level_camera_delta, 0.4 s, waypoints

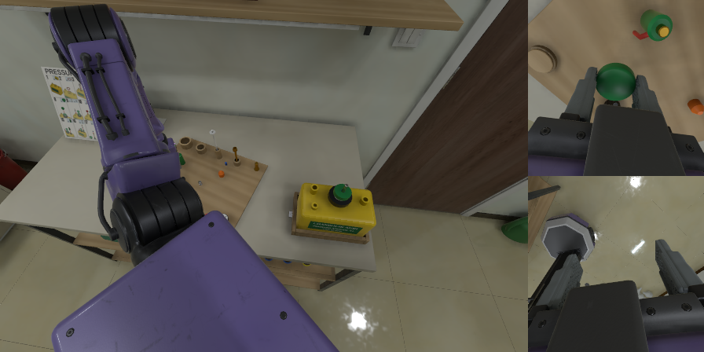R 652 280 -250, 0 100 0, 67 0 -74, 94. L -356 667 492, 0 100 0, 92 0 38, 46. Base. Head 48 56. Camera 746, 0 83 56, 100 0 0

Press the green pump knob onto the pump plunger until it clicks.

R501501499500500500500 L637426462499534500495 B500500500
